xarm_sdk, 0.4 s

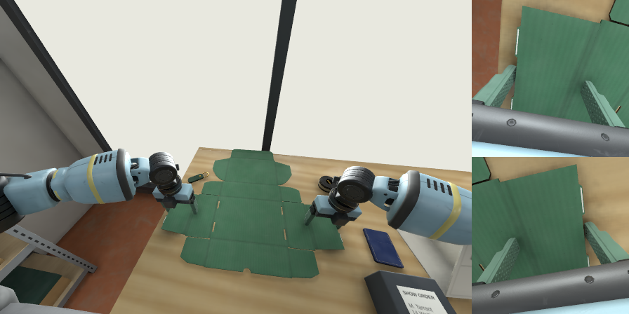R 478 -255 16, 0 5 -100, -1 -100 -5, 90. L 479 234 17, -1 -4 -100, 0 -100 4, 90. Base. Head 6 41. Camera 193 9 533, 75 8 -65, 10 -99 0
right.set_servo_cartesian([478.4, -255.3, 16.0, -177.3, -0.3, -0.4])
right.set_gripper_position(699)
left.set_servo_cartesian([478.7, 234.4, 17.4, 177.6, 0.5, -0.2])
left.set_gripper_position(692)
base.move(0.0, 0.0, 0.0)
head.move(5.9, 40.7)

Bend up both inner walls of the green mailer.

right.set_servo_cartesian([478.0, -237.4, 46.3, -177.3, -0.4, -0.4])
left.set_servo_cartesian([477.9, 217.8, 47.2, 177.6, 0.3, -0.2])
base.move(-0.1, -0.1, 0.0)
